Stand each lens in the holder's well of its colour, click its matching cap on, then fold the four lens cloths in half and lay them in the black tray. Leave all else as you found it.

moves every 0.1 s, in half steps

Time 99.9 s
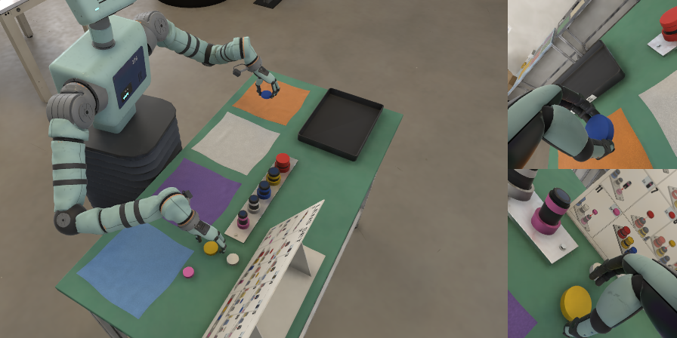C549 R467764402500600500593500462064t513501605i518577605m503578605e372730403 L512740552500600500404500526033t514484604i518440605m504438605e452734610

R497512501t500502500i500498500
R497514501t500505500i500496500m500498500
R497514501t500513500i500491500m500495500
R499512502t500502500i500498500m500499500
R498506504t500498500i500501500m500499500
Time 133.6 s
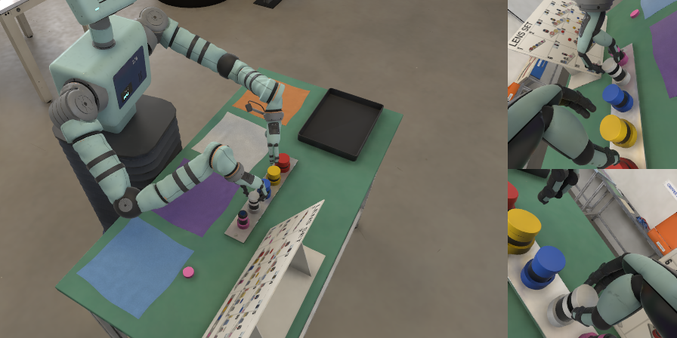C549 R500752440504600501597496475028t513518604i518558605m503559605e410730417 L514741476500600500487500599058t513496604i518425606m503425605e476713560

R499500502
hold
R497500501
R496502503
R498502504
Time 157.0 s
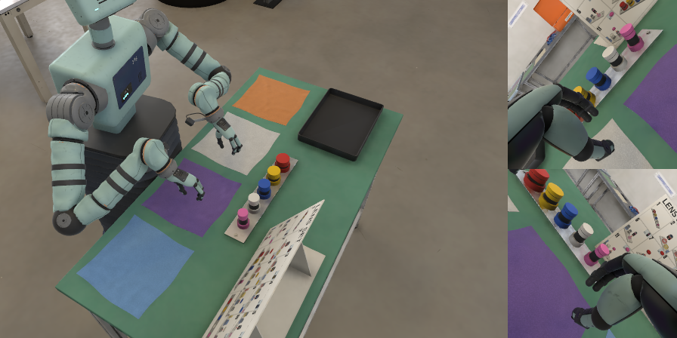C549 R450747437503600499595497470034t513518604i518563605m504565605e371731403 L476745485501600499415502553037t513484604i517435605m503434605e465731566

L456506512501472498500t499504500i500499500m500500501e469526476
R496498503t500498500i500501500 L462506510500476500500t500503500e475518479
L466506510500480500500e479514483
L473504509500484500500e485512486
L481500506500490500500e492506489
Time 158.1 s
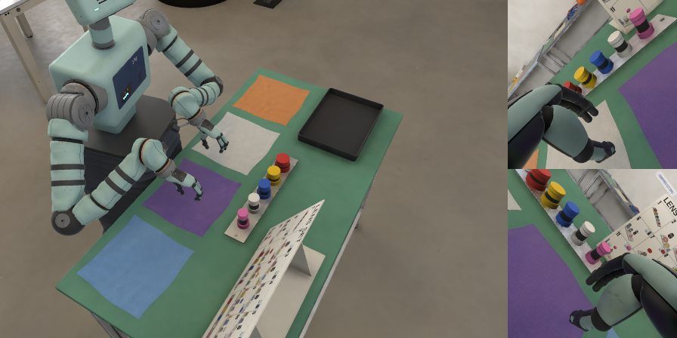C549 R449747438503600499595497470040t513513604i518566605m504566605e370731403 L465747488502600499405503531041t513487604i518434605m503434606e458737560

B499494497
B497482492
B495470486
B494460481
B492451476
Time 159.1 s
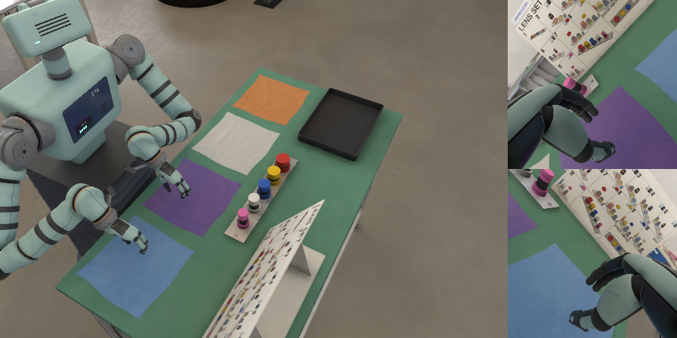C549 R413747388503600499590497456040t513513604i518566605m504566605e329731367 L436747435502600499411503545041t513487604i518434605m503434606e440737509

B491449476
B493458480
B495469485
B497481491
hold
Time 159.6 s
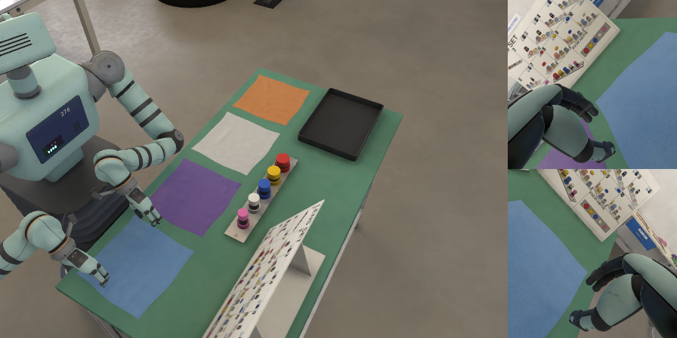C549 R393748368503600499587497450040t513513604i518566605m504566605e310731352 L420747413502600499414503551041t513487604i518434605m503434606e429737487

hold
hold
hold
hold
hold
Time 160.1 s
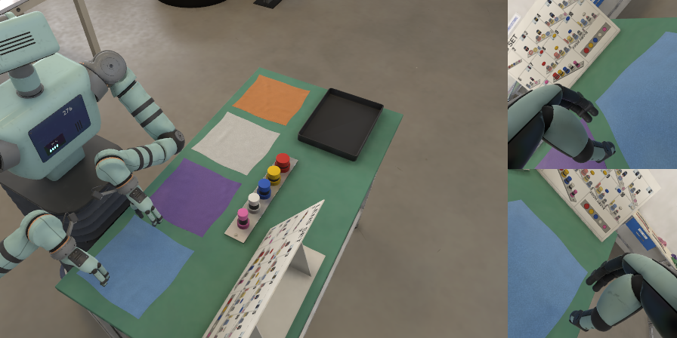C549 R394747368502600499587497450040t513513604i518566605m504566605e309731352 L420747414502600498414503551041t513487604i518434605m503434606e429737486

hold
hold
hold
R501502503 L501502503
R500508500 L500508500
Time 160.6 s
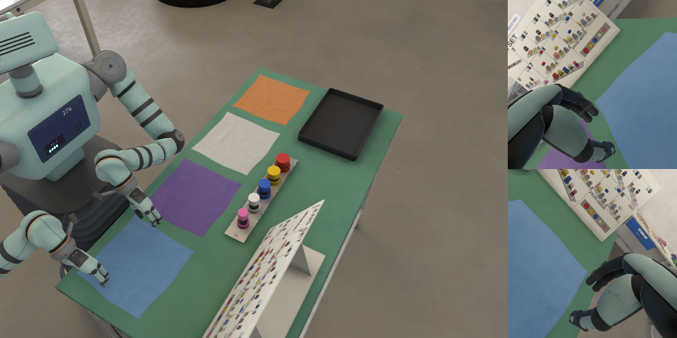C549 R394748368502600499587497450040t513513604i518566605m504566605e309731352 L420748414502600498414502551041t513487604i518434605m503434606e429737486

R502518501500502500500 L505518498500502500500
R505530503500504500500 L510530498
R510540503 L512538497500504500500
R510544503498504499500 L513542495
R508542502 L511542496
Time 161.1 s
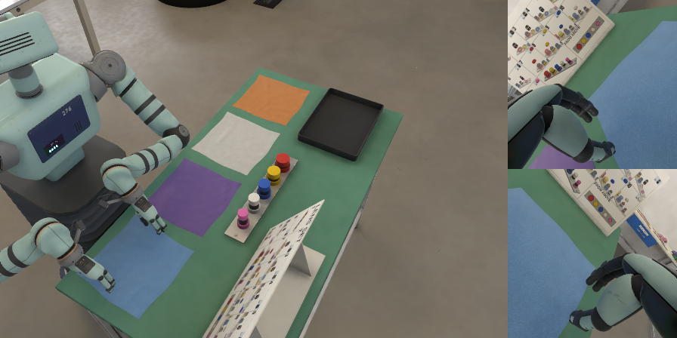C549 R396757368502600498585497448040t513513604i518566605m504566605e308735356 L423757412502600499415502552041t513487604i518434605m503434606e434734490

R505538503500502500500 L507540499500502500500
R504532502500502500500 L503534499e511492510
R501528503 L502528501
R499522502 L501522503
R499516502 L500516504
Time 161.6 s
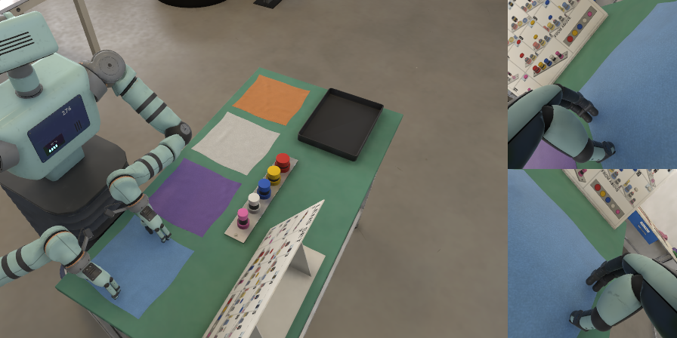C549 R397767368502600499584497447040t513513604i518566605m504566605e306738359 L424767411502600499415502553041t513487604i518434605m503434606e435734492

R499510502 L498510504
R499504502 L499506502
R499502502 L499504502
hold
Lm500501499
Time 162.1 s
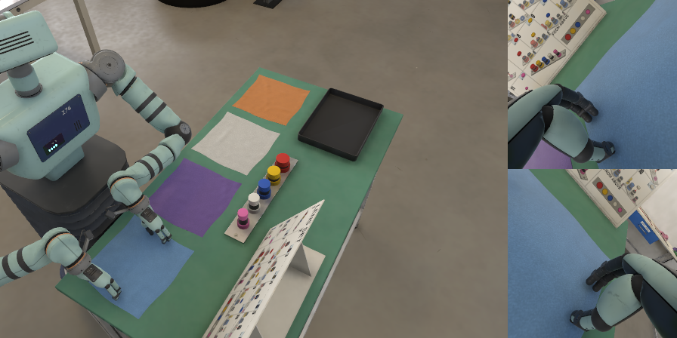C549 R397769368502600499584498447039t513514604i518566605m504566605e306738360 L424768411502600499415502553040t513487604i518434605m503433605e435734492

Rt500499500
hold
R499502502 Lt500501501
Rt500501501i500498500m500498500 L499504502498500499500t500498500i500502500m500502500
Rt501508500i500494500 L499502502t500494500i500504500m500501500
Rt501517497i499489498m500495499 Lt501486498i500509499m500504500
R500500500t503527493i499483496m500491498 Lt502477495i500514498m500506499
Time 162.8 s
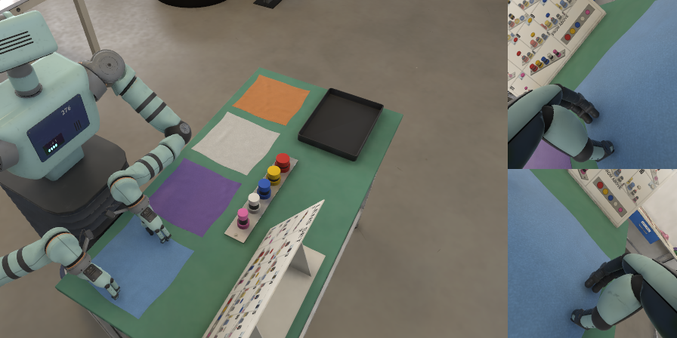C549 R397769368502600499585498447029t512519604i517558605m504562605e306738360 L424768412502600499416502553033t512484604i517440605m503437605e435734492

Rt503529491i499484495m500490497 L502502501t503470491i500517496m500510498
Rt502515496i500491498m500492499 Lt503476492m500509498
Rt498482505i501512503m500504502 Lt499514503i500491502m500498501
Rt498478506 Lm500494502
Rm500508502 Lt498521506m500492503
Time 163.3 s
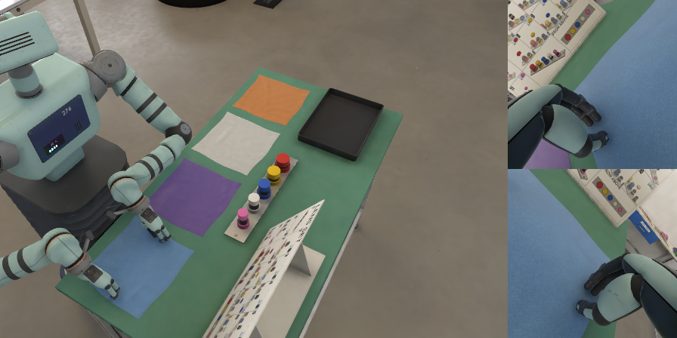C549 R397769368502600498584497447021t513525603i518558605m504559605e306738360 L424769411502600498415503553021t513475603i518443605m503440604e435734492

Rt499488502i500506501m500506501 Lt499511502i500491501m500494502
Rt500491501m500502500 Lt499509502m500496502
Rt500491501i500501500 L499498502t499509501i500498500m500496501
R499498502m500499500 Lt499509501i500501500
Rt500491501 Lt500508501
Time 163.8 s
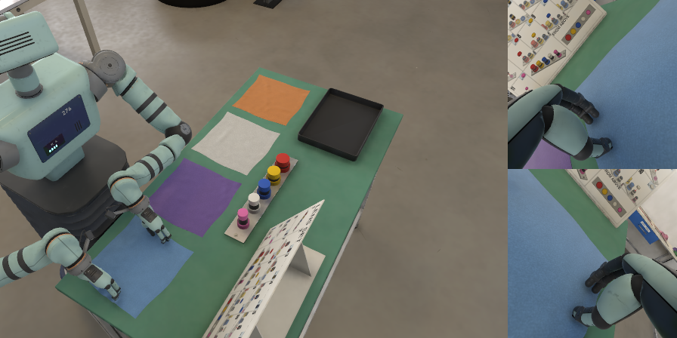C549 R397768368502600499584497446031t513518604i518562605m504562605e306738360 L424768411502600498415503553032t513482604i518438605m503437606e435734492

Lt500507501
Rt499493501 Lt500507501m500499500
hold
Lm500501500
Lm500502499
hold
Rt499499500 Lt500501500i500502500m500504499
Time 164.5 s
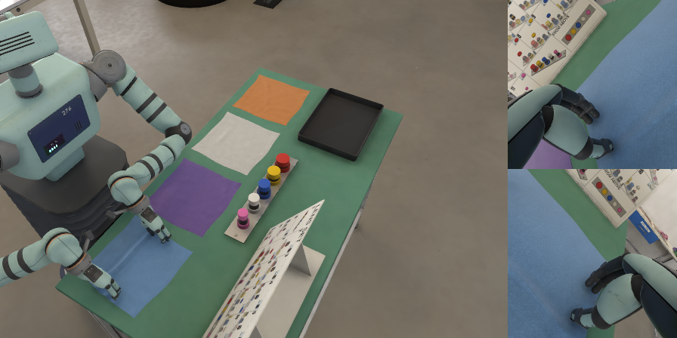C549 R397768368502600498584497446033t513516605i518562605m504562605e306738360 L424768411502600498415503553033t513483605i518439605m503437605e435734492

Rt500512498i500493499m500496499 Lt501493499i500505500
Rt502523494i499486497m500492498 L499502502t500501500i501500500m500500501
Rt502528491i499482495m500490497 Lt500496500i500502500m500501500
Rt500495501i500503501m500501501 Lt501487497i500507498m500504499
Lt502480495i499513497m500507498
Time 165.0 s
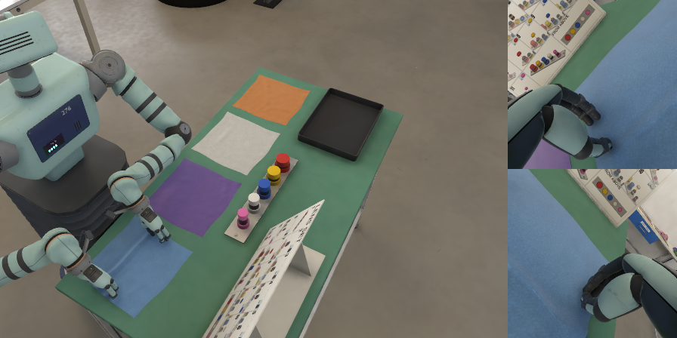C549 R397769368502600498584497446008t514533601i517551603m504555604e306738360 L424769411502600499415502553022t512478604i518445604m503441605e435734492

Rt499484505i501509503m500504502 Lt503474492i499515496m500508498
Rt499493502 Lt502482494m500507498
R498498504t499496501 Lt499514504i501491503m500498502
Rt499499501 Lt499516505i501491503m500497502
Rt500505499i500496499m500498499
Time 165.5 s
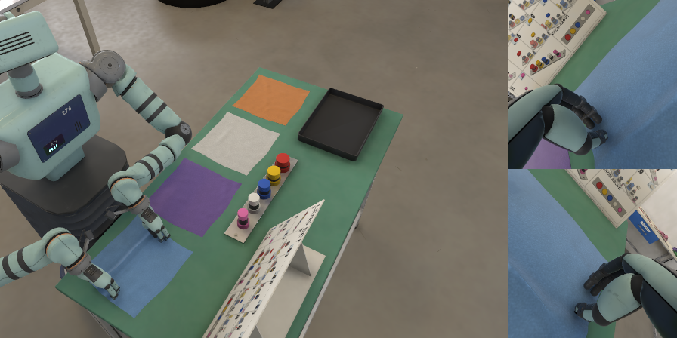C549 R397768368502600498584497447020t513524604i518557605m504558605e306738360 L424769411502600498415503553013t513472603i518447605m503445605e435734492

Rt501511497i499493498m500496499 Lt499507502i500495501
Rt501513496i499491498m500495499 Lt499505502i500497501m500498501
Rt502516494i499491497m500495498 Lt499502501i500499500m500499500
Rt502517493i500489496m500494498 L498500504t500495499i500505499m500502500
Rt499489504i501506502m500502501 Lt501488496i500510497m500505498
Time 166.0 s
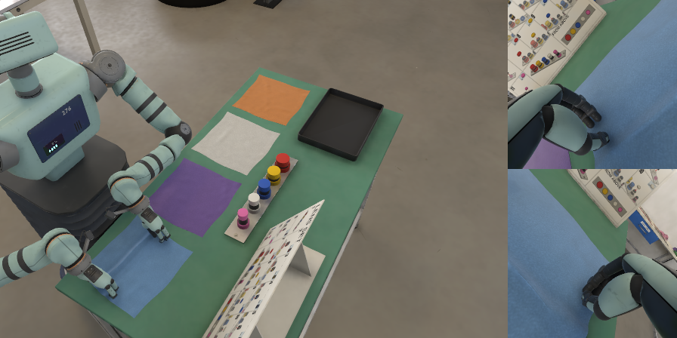C549 R397769368502600499584497447000t514540599i517548603m504551603e306738360 L424769411502600498415503553015t513473604i518446605m503445605e435734492

Ri501506503m500502502 Lt501486495i499511497m500506498
Lt501489497i500507498
Ri500502501 Lt499510503i500494502m500499501
Rt499494501i500501500 Lm500497502
Rt500498501 Lt499509503i500494502
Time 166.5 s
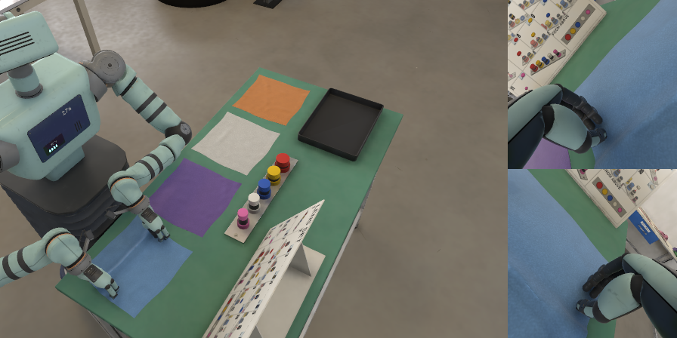C549 R397769368502600498584497447013t513528604i518553605m504554605e306738360 L424769411502600498415503553009t513470603i518448605m503448605e435734492

Rt500503499i500497499m500499500 Lt500500501i500501500m500499500
Rt501509497i499493498m500497499 Lt501493498i500506498m500502499
Rt501515495i499489497m500495498 Lt501489496i500509497m500504498
Rt501514495 Lt500504501i500498501m500501501
Rt501508497
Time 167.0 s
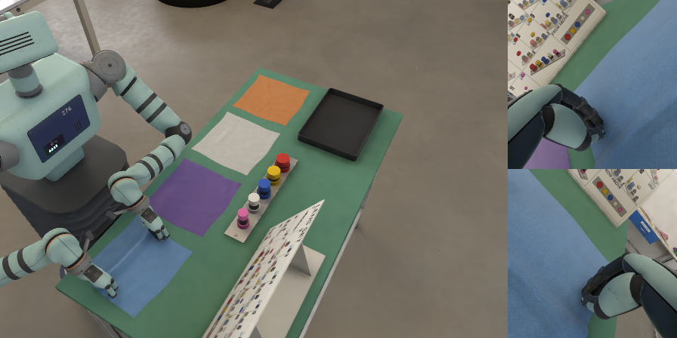C549 R397769368502600499584497447000t513539601i517546604m504549603e306738360 L424769411502600498415503553002t513466602i518452604m503450604e435734492

Rt499490504i501505502m500503502 Lt499507503i500497502m500500502
Rt500492503i500503501m500503502 Lt500498500i500501500m500499500
Rt500501500i500497499m500500501 Lt501488496i500508497m500503499
Rt500496502i500501501m500499501 Lt502483493i499512495m500506497
Rm500500501 Lt501487495i499509497m500505499
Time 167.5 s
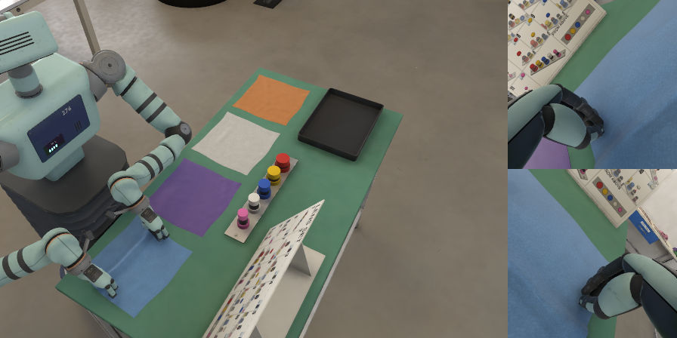C549 R397769368502600498584497447002t513534603i517548605m504550605e306738360 L424769411502600498415503553000t513461601i517454603m503453603e435734492

Rt500497501i500503501 Lt502484492i499512495m500506498
Rt501510496i500493497m500496498 Lt500509503i501495502m500497502
Rt502519492i499487495m500493497 Lt501505502i501498501m500498501
Rt502518492m500493497 Lt502497499i500504499m500501500
Rt503520490i499486494m500493497 Lt500502502i500500501m500501501
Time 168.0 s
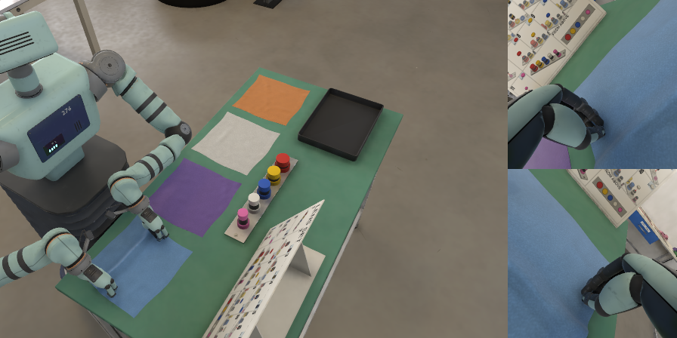C549 R397769368502600498584497447000t512540601i517546604m503545603e306738360 L424769411502600498415503553000t513464603i518454604m503453604e435734492

Rt500494503i501500501m500501502 Lt500500502i500502501m500503501
Rt501496503i502498501m500499502 Li500502501m500503501
Rt501497503m500499502 Lt500498501i500504500m500504500
Rt501502501i501496500m500496501 Lt500497500i500505499m500505500
Rt500504500i500495499m500495500 Lt500496500i500506499m500505500
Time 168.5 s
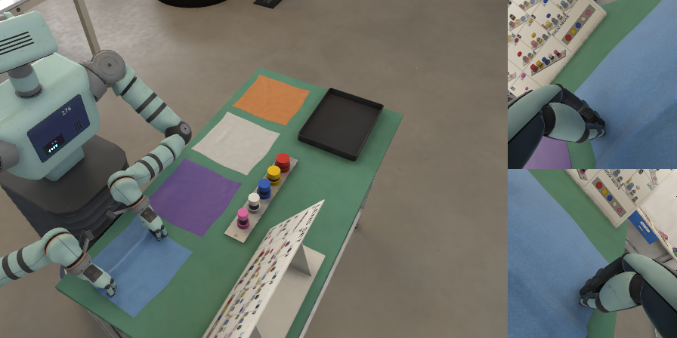C549 R397768368502600498584497446000t512537605i518545606m503544606e306738360 L424768411502600498415503553000t513463605i518455606m503458605e435734492

Ri500494499m500494500 Lm500505500
Rt500504499i500494498m500499499 Li500506498
Rt501504499i499494498 Lt501487495i499510496m501506497
Rt502513496i498492497m501494497 Lt503475489i498517492m501509495
Rt503523489i497486493m501490495 Lt504467483i497522489m502511494
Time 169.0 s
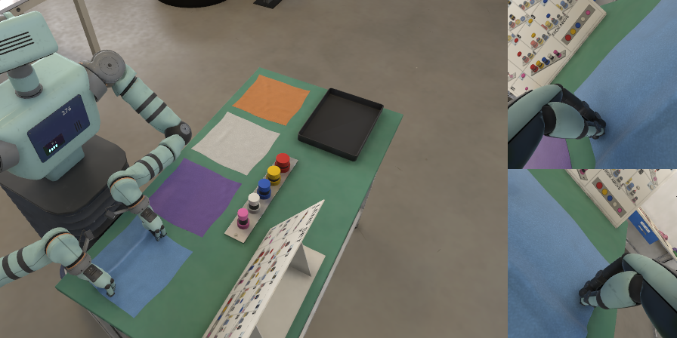C549 R397768368502600498584497447000t512538605i518543606m503541605e306738360 L424768411502600498415503553000t513462605i518457606m505462605e435734492

Rt505530484i497480490m501488494
Rt505529484i497479489m501489494
Rt505526486i496482491m502490495 L499496502
hold
Ri497482490
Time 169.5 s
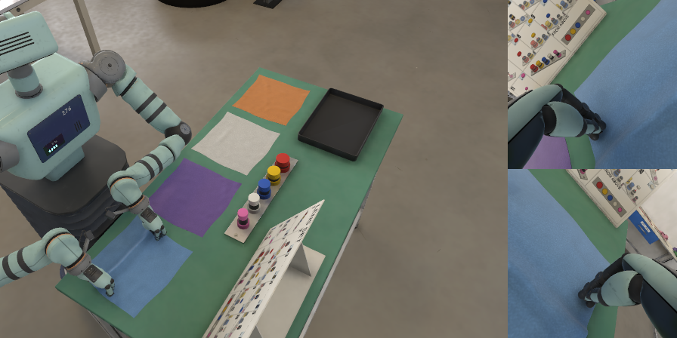C549 R397769368502600498584497447000t512543603i518540605m503539605e306738360 L424768411502600498415503553000t511458604i518459605m503463605e435734492

Rt505526486i497481490m501489495
L499498502
Rt505526485
hold
Rm501490494
Rt505526485
hold
hold
hold
hold
hold
hold
hold
hold
hold
hold
hold
hold
hold
hold
hold
hold
hold
hold
hold
hold
hold
hold
hold
hold
hold
hold
hold
hold
hold
hold
hold
hold
hold
hold
hold
hold
hold
Li497520489m502508495
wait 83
R499496502 L499496502
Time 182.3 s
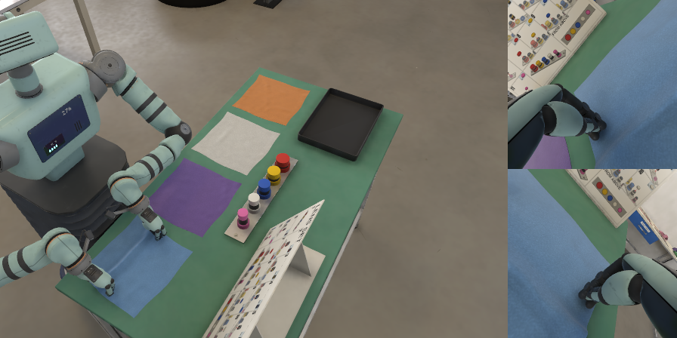C549 R397769368502600498584497447000t511545603i518540605m503538605e306738360 L424769411502600498415503553000t512456603i518459605m503463605e435734492

R499490502t505521488i498484491m501492495 L499490502t505478488i497517491m501506496
R498482504t503510496i498491496m501497498 L499482502t503489495i498510496m501502498
R496480503500502500500t501491501i500506501m500507501 L500480500500502500500t501507501i500497500m500493501
R496480505t501492502i500502501m500504500 L498480499500504500500i500499500m500495500
R495486506502502501500t502488502i501507501m500508501 L496486498t501511501i500495500m500493500
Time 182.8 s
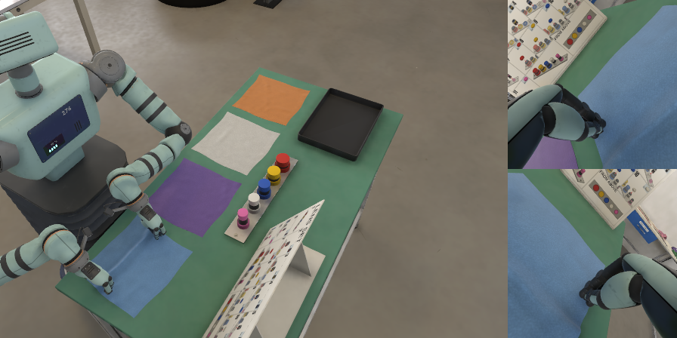C549 R396765368502600499584498446000t512544602i518542605m503540605e306738359 L424765411502600498416502555000t512460603i519457606m504461604e435734492

R496492505t500489502i501503501m500504501 L499492497t500507501i500497501m499495502
R496494503t500484501i501507501m499508501 Lt499512501i500496500m499491502
Rt500481501i502513502m499512502 L499496502t499517501i501489501m499487502
Rt500477501i502520502m499517502 L499496502500500500500t499520501i500485500m499484502
Rt500472502i503526502m499524502 Lt500520500i500479500m500479501
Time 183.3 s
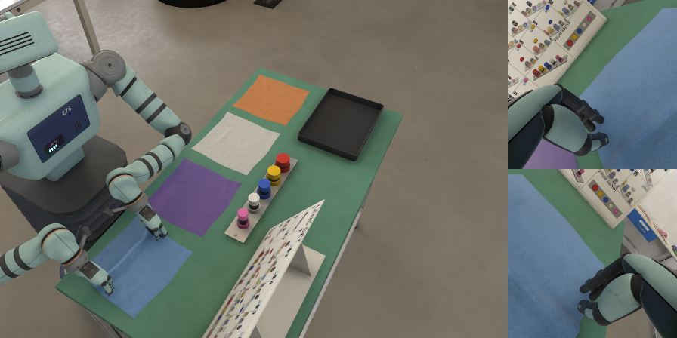C549 R396764368502600499584498445015t512525603i519553608m502553606e306738359 L424764410502600499416502555017t512477604i519446608m503447605e435733491

Rt499476500i500522500m500522500 Lt500519500i499479498m500478501
Rt500479501i499520499m501522500 Lt501519500i499481499m501478500
Rt500485500i498517497 Lt501515500i499485499m501485500
Rt501492501i499509498 Lt501509500m501492499
Ri500508497 Li500496499
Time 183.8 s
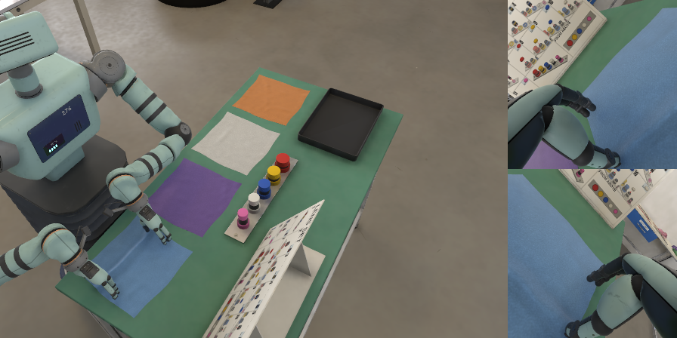C549 R396764368502600499584498445063t511500604i518573608m503578606e306738359 L424764410502600499416502555064t513499604i518422606m504423605e435733491

Rt501495500i500511497m500505499 Lt500502500i500498499m500498499
Rt501491500i499513497m500510499 Lt500507500i500493499m500493500
Rt501490499i499512497m500511499 Lt500511499i500491499m500488500
Rm500508500
Li500495500
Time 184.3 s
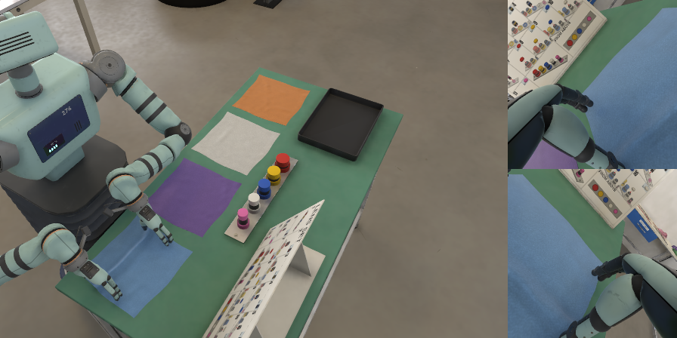C549 R396764368502600499584498445080t513490603i517586605m503589605e306738359 L424764410502600499416502555081t513510603i518413605m504411605e435733491

Li500497500
hold
hold
R499498502 L498498504
R499504502 L498504504
R499510502 L499510502
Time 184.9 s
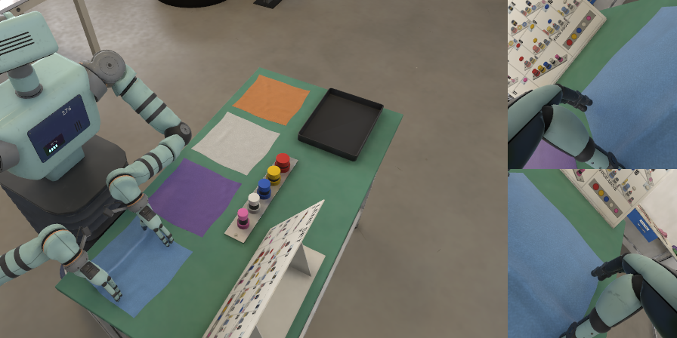C549 R396765368502600499584498445080t513489603i517585605m503590605e306738359 L424765410502600499416502555081t513511603i518411604m504410605e435734491

R501512503 L499512502
R501510503 L499512502
R498506504 L501508503
R498504504 L498504504
R499504502 L498504504
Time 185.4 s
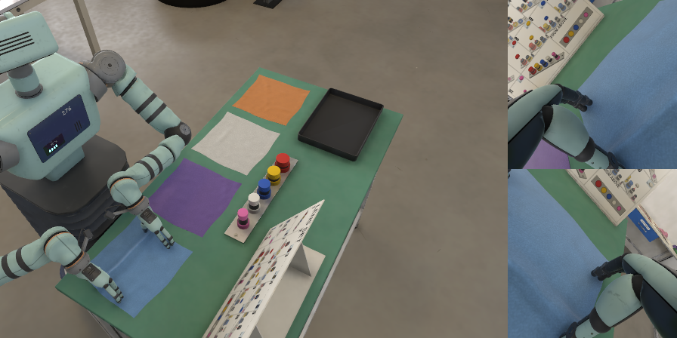C549 R396768368502600499584498445080t513489603i517585605m503590605e305739360 L424768410502600499416502555081t513511603i518411604m504410605e435734492

R499502502
hold
L499498502
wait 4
L499498502
hold
hold
Lt501499500
hold
hold
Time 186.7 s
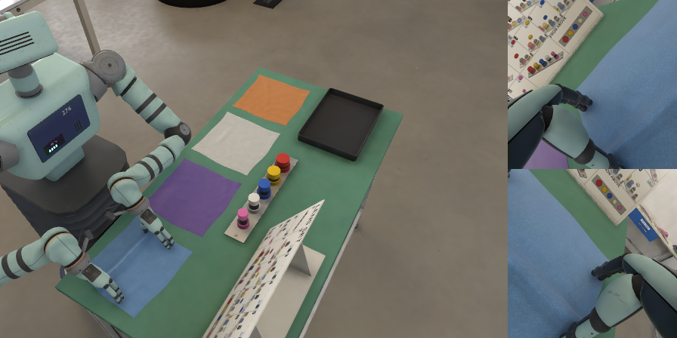C549 R396769368502600499584498445080t513489603i517586605m503590605e305739360 L424769410502600499416502555081t513511603i518411604m504410605e435734492

hold
L500498500
hold
L499498502
hold
Lm500500501
hold
Lt500499500
hold
hold
Lt500501500
hold
Lm500500499
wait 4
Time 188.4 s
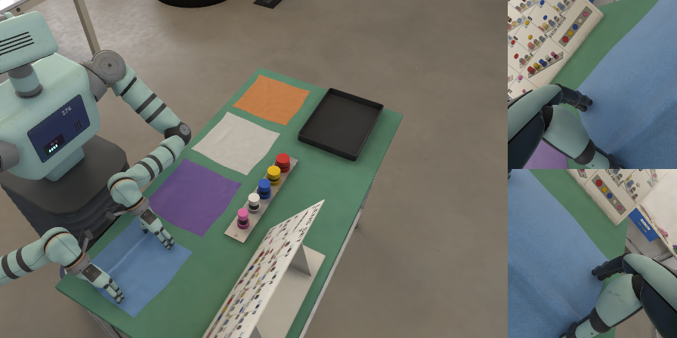C549 R396769368502600499584498445080t513489603i517587605m503590605e305739360 L424769410502600499416502555081t513511603i518411604m503410605e435734491

hold
Lt500499500
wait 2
Lm500500501
hold
Rt500504501i500498500m500497500 Lt500494501i500503501m500505501
R499498502m500496500 L499500502t500493501m500506500
Rt500505501m500498500 Lt500494502i500505501m500503500
Rt500504501 Lt500498501m500505500
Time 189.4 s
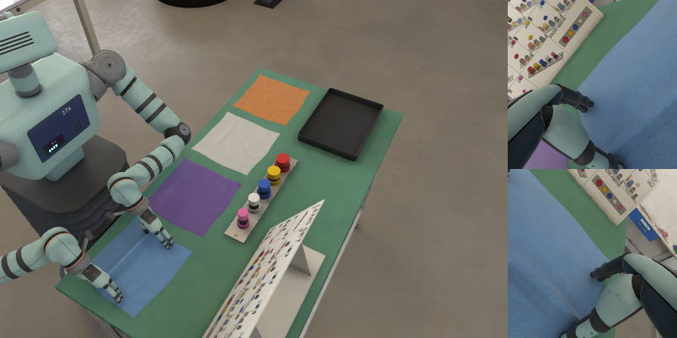C549 R396769368502600499584498445080t513493604i517583606m503588605e305739360 L424769410502600499416502555080t513507604i518415605m503413605e435734491

Rt500514503i500497501m500497501 Lt500491502i500503501m500501500
Rt500524502i500490502m500492501 Lt500486501i500505501m500502500
Rt501532500i500484502m500489501 Lt500482502i500507502m500503501
Rt501530498i500485501 Lt501473500i499513502m500507501
Rt502526497i500488500m500493500 Lt501471498i499515501m500508500
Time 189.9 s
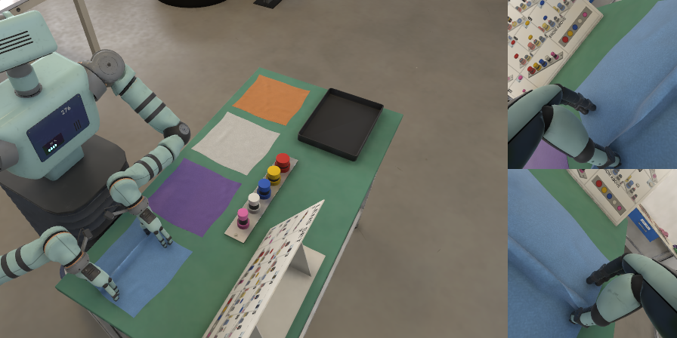C549 R395768369502600499584498445041t513519605i517569608m503577606e305739360 L423768410501600499416502555062t512495605i517424607m503418606e435734491

R503504499t502522493i500487496m500484497 Lt501477498i499511500m500506500
Rt501508496i500489496m500488498 Lt501484498i500507499m500505500
Rt500498499i500493497 Lt501492498i500508497m500508499
Rt499499501i500490498m500492500 Lt500498499i500506498
Rt499493503i500497500m500498501 Lt500504501i500502499m500504500
